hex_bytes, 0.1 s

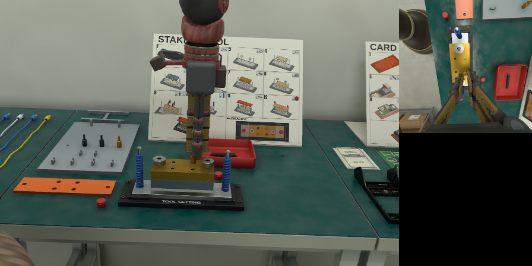R 9 333 723, 0 100 1, 0 -1 100, 10. Camera 1246, 2 39 92, 100 -4 0

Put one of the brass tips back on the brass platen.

800800800800800800E2E
